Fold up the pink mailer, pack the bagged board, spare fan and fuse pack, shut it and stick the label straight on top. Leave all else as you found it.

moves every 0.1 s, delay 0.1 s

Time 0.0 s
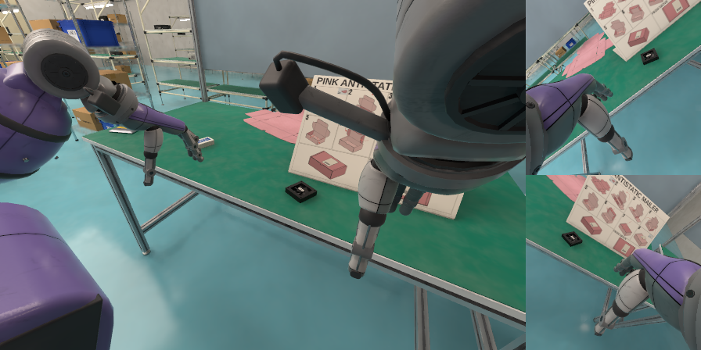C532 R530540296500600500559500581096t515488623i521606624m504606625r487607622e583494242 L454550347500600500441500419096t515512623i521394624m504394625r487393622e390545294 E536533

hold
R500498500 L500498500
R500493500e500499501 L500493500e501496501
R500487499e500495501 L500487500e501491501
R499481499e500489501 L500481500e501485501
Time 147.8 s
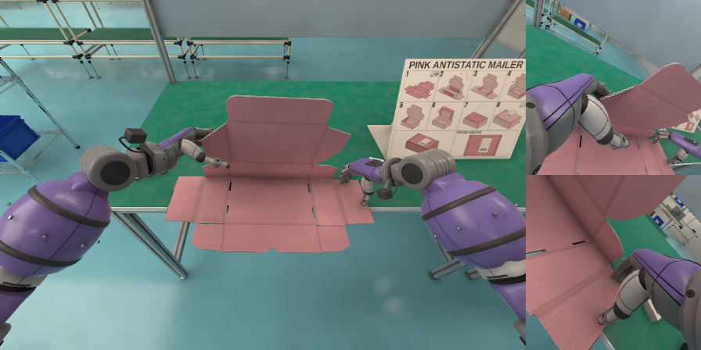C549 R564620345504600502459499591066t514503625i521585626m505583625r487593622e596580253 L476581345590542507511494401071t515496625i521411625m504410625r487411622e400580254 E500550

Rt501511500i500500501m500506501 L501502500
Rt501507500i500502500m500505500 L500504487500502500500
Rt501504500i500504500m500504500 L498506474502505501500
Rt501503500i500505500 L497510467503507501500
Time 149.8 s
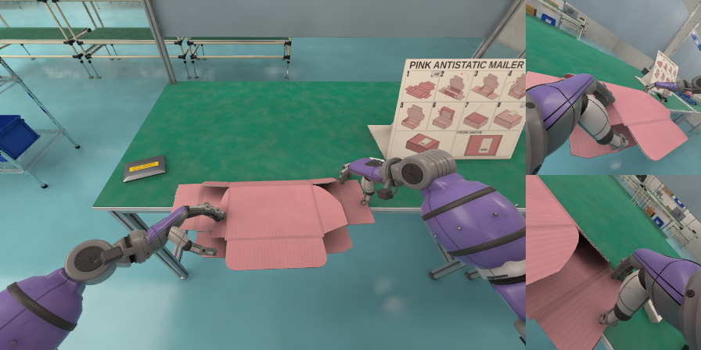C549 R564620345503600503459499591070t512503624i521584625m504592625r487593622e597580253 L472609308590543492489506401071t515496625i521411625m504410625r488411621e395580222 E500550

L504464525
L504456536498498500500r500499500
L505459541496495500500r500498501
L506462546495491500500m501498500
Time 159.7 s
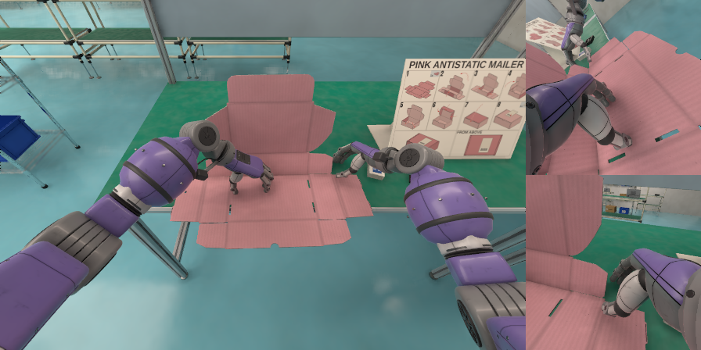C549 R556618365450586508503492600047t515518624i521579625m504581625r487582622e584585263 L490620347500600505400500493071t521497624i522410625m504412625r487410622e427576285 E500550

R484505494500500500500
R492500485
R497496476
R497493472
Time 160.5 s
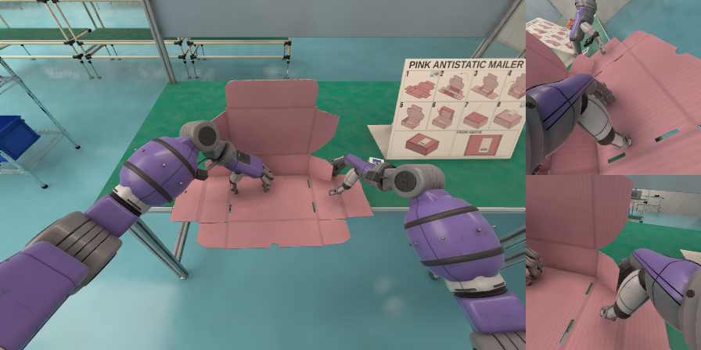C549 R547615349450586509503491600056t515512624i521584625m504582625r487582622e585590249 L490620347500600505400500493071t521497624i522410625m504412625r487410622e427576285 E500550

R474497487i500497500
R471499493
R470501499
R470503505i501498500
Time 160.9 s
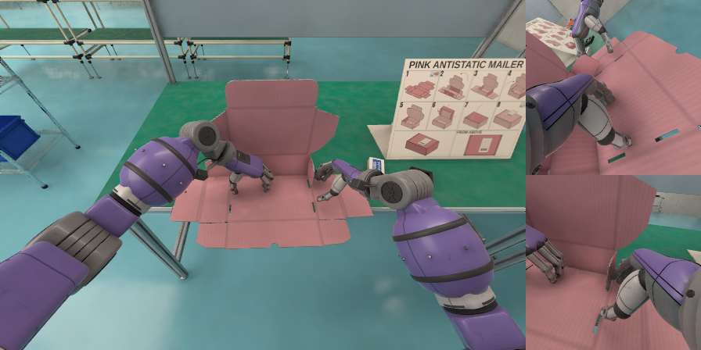C549 R537614343450586509503491600055t515512624i521582625m504582625r487582622e582593245 L490620347500600505400500493071t521497624i522410625m504412625r487410622e427576285 E500550

R471504512
R474505518
R480506518
R490504512i500501500
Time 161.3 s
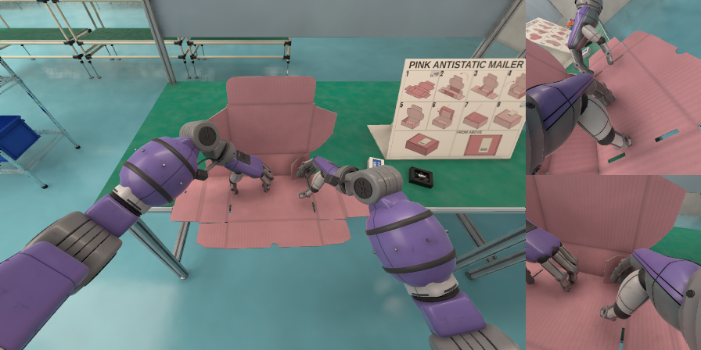C549 R525615348450586509503492600054t515512624i521580625m504582625r487582622e574595250 L490620347500600505400500493071t521497624i522409625m504412625r487410622e427576285 E500550

R501501501
R515498489i500501500
R527497484i500502500
R534497487
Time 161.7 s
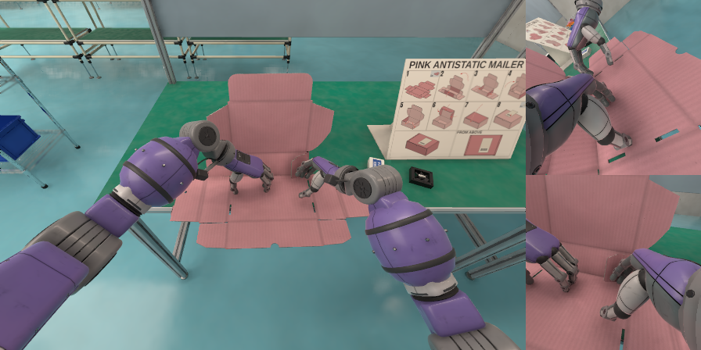C549 R528615346450586509503491600054t515512624i521581625m504582625r487582622e574595251 L490620347500600505400500493071t521497624i522409625m504412625r487410622e427576285 E500550

R537499496
R537502506
R531503510
R518502508
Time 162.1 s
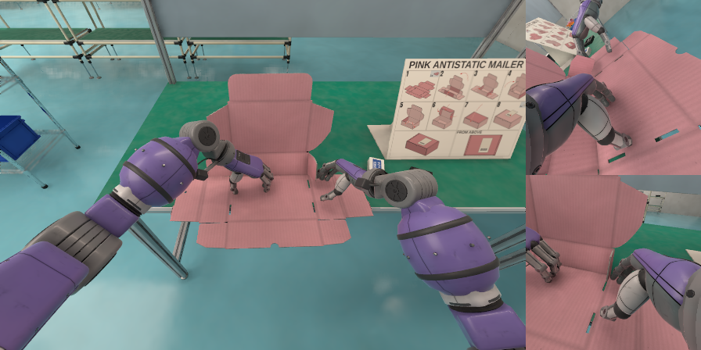C549 R542615345450586509503491600055t515512624i521582625m504582625r487582622e583592246 L490620347500600505400500493071t521497624i522409625m504412625r487410622e427576285 E500550

R506501504
hold
hold
hold
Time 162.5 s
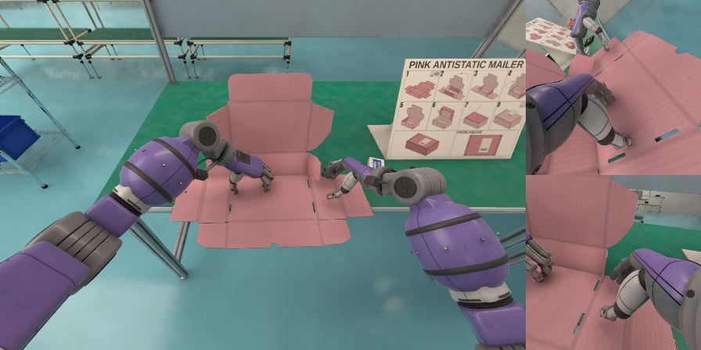C549 R545615346450586509503491600055t515512624i521582625m504582625r487582622e585591246 L490620347500600505400500493071t521497624i522409625m504412625r487410622e427576285 E500550

hold
R499502501
hold
R499502502
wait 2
R509496487e506500486
R516490471501499499500
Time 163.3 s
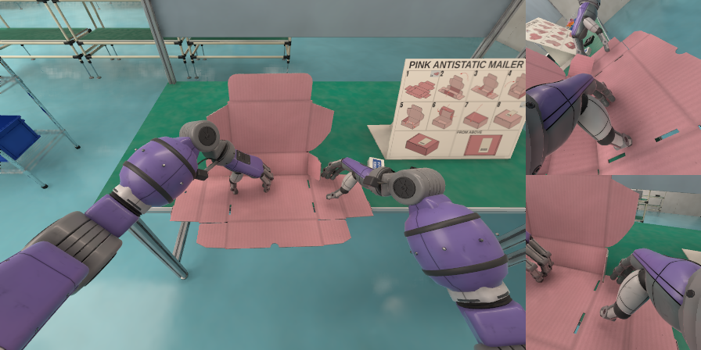C549 R545615345450586509503492600055t515512624i521582625m504582625r487582622e585591246 L490620347500600505400500493071t521497624i522409625m504412625r487410622e427576285 E500550

R508488457507497495500
R492488451513493491500
R475493451518490488500
R464496455522489486500
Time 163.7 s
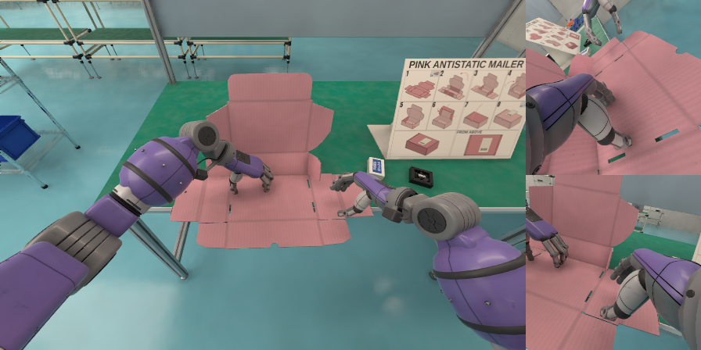C549 R547610327457589517495479598055t515512624i521582625m504582625r487582622e590589230 L490620347500600505400500493071t521497624i522410625m504412625r487410622e427576285 E500550

R459498458523488485500
R459499459523488485500
R463505464520489487500
R466512469517491489500
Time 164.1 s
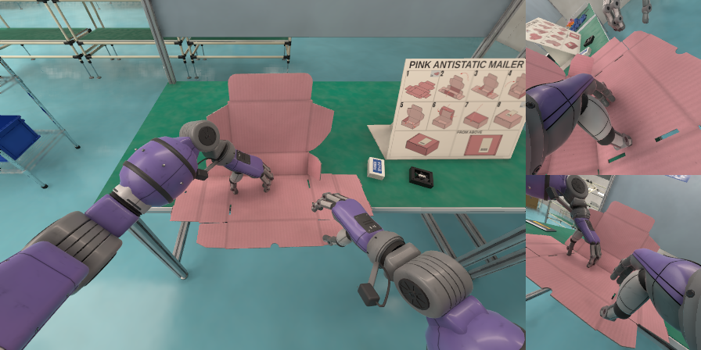C549 R531608311472587540473453584055t515512624i521582625m504582625r487582622e585589208 L490620347500600505400500493071t521497624i522410625m504412625r487410622e427576285 E500550

R475520482511495493500
R483527494
R488530503500499500500
R490527508
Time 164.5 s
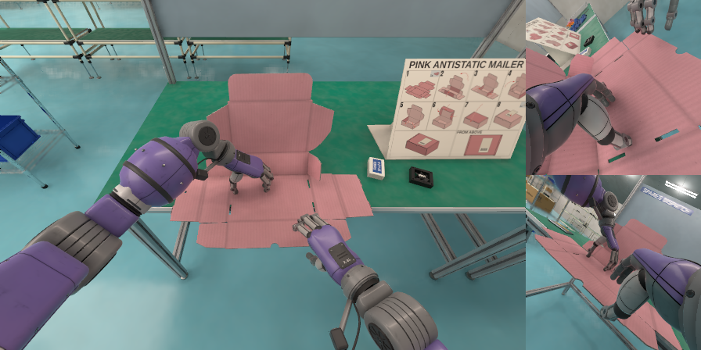C549 R522617304476583550464445575055t515512624i521582625m504582625r487582622e577589196 L490620347500600505400500493071t521497624i522409625m504412625r487410622e427576285 E500550

R491519515
R491509521
R493503522
R495499518
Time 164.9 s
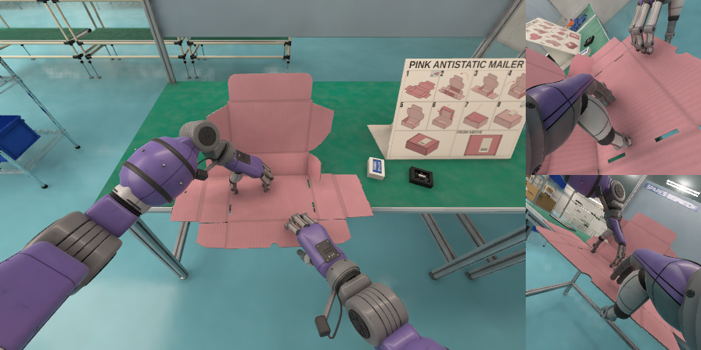C549 R518623310476583550463445575055t515512624i521582625m504582625r487582622e573593202 L490620347500600505400500493071t521497624i522409625m504412625r487410622e427576285 E500550

R498489511
R500478506
R503472507499500499500
R505472510498500498500t500503500
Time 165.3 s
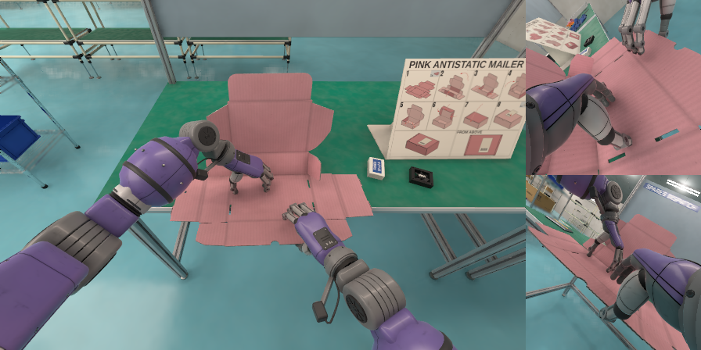C549 R518617314476584549463445575058t516509624i521582625m504582625r487582622e572595206 L490620347500600505400500492071t521497624i522409625m504412625r487410622e427576285 E500550

R507474515497500498500t499505500
R508477519496500499500
R509480524496500498500t498507500
R510484526496500498500t497507500e505503534
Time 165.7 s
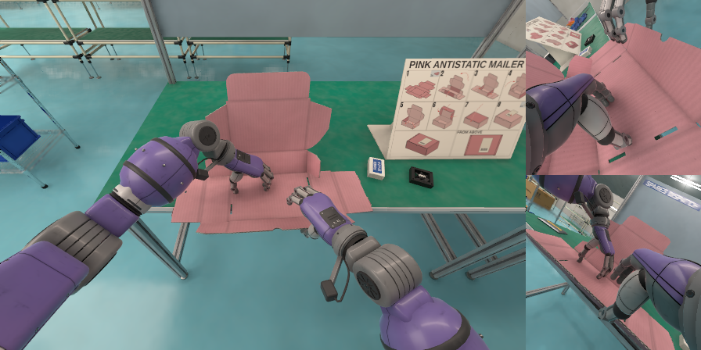C549 R520608319478586546463449578059t517508625i521582625m504582625r487582622e574596214 L490620348500600505400500492071t521496624i520409625m504411625r487410622e427576285 E500550

R509489528497500498500t496508499
R509494530497500498500t496508499
R507499530497500498500t496509499
R506504530497500498500
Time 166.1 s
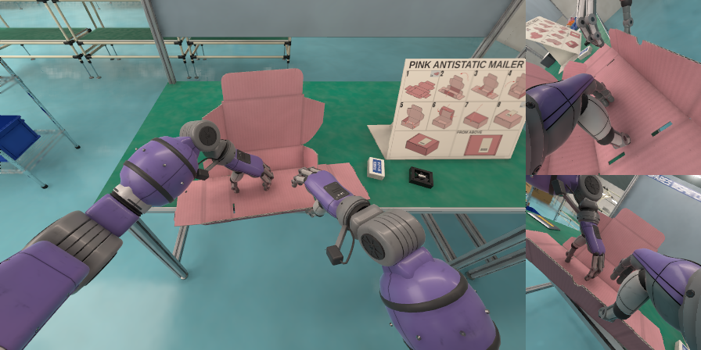C549 R524604330480589542461454580057t517510624i521582625m504582625r487582622e576597227 L490620348499600505400500492069t519494624i519409625m504411625r487410622e427576285 E500550

R503510529497500498500t496508499
R501514527
R500510518
R500504507t497507500
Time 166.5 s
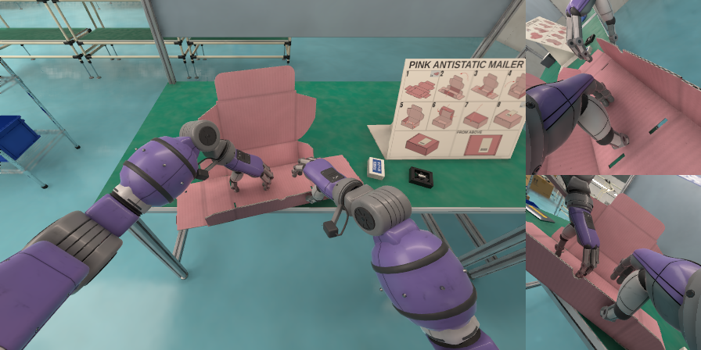C549 R525607340481590539460457581055t515512624i521582625m504582625r487582622e576597238 L490620348499600506400500492068t517494624i519409625m504412625r487410622e427576285 E500550

R500497490501500500500
R499491477502500501500
R497491468503500502500
R493497465504500502500t500504500
